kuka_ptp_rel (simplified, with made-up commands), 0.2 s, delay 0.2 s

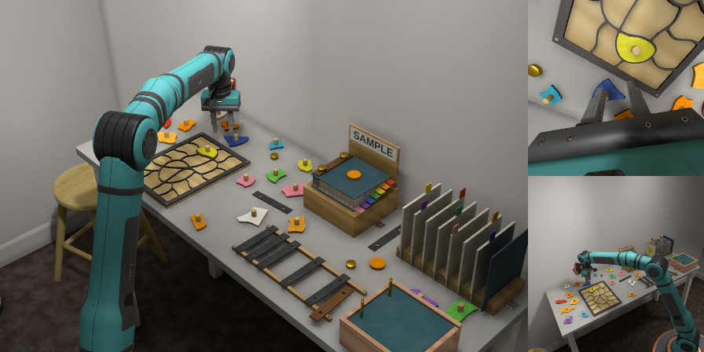R joints -28 23 79 0 77 -13, 790 383 68, 0 0 -100, -65 76 0, 36. Base. Camera -379 -1063 1212, 55 60 -58, 72 -70 -4

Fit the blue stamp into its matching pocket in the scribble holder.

PTP_REL {A1 0.20, A2 0.37, A3 0.32, A4 0.22, A5 -0.95, A6 -2.54}
